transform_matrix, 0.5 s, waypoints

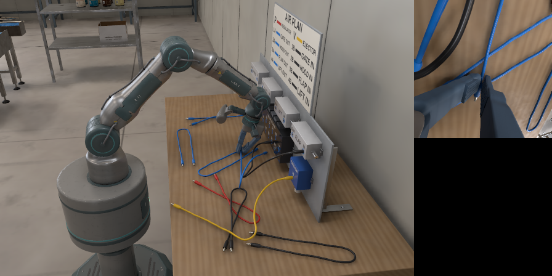R 558 137 817, -27 3 -96, -96 10 27, 7. Base. Camera 414 -1222 1663, 0 87 -50, 100 -1 -1
matrix: -0.108 -0.957 -0.269 0.558 -0.994 0.104 0.029 0.137 0.001 0.270 -0.963 0.817; gripper: 0.007
base: 0.000 0.000 0.000

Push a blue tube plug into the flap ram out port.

matrix: -0.109 -0.958 -0.266 0.558 -0.994 0.107 0.023 0.138 0.006 0.267 -0.964 0.844; gripper: 0.004
